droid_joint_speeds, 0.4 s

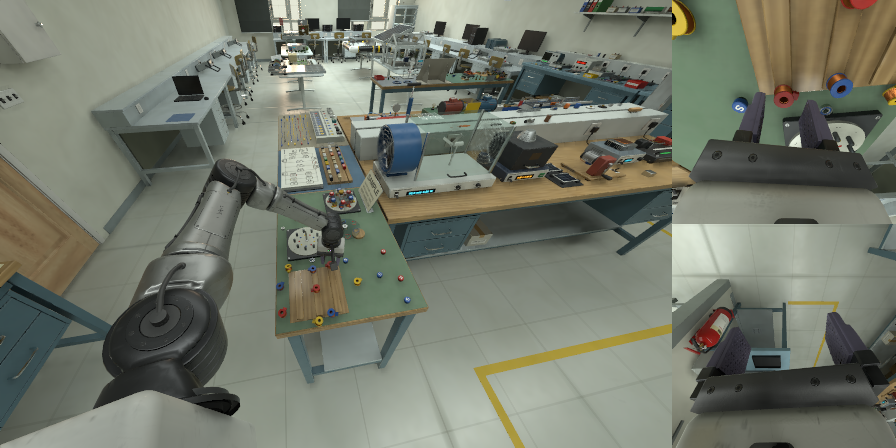R joints 10 112 4 107 115 -96 17, 363 -514 478, 0 0 -100, 0 100 0, 94. L joints 80 83 -118 96 85 -54 79, 354 568 52, -4 0 -100, -90 43 4, 44. Torso joints 463. Base. Head 69 45. Camera 189 76 751, 25 67 -70, 93 -36 0

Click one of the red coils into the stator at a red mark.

[0.00, 0.00, 0.00, 0.00, 0.00, 0.00, 0.00, 0.00, -0.11, -0.05, -0.03, -0.06, -0.04, 0.22, -0.05, 0.53, 0.000, 0.000, 0.000, 0.000, 0.00, 0.00]
